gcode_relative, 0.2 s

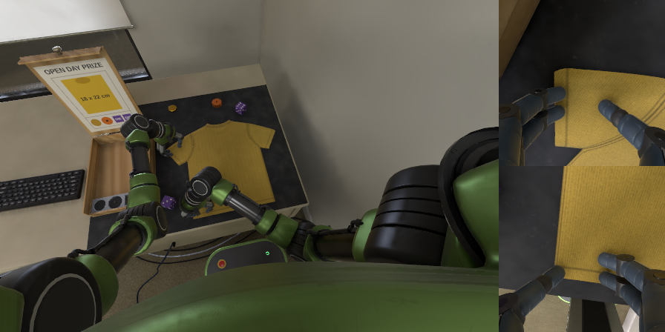R 332 132 24, -1 0 -100, 26 -97 0, 36, tips 0 -27 145, 12 26 147, -12 26 147. L 638 215 23, 0 0 -100, 51 -86 0, 35, tips 0 27 146, 12 -26 146, -12 -26 146. Base. Head -12 64. Camera 94 -12 839, 43 -9 -90, -21 -98 0

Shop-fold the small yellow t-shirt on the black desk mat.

T1 G91 G1 X0.0 Y0.0 Z0.0 A0.0 B0.0 C0.0 S36.3
T2 G91 G1 X0.0 Y0.0 Z0.0 A0.0 B0.0 C0.0 S35.9
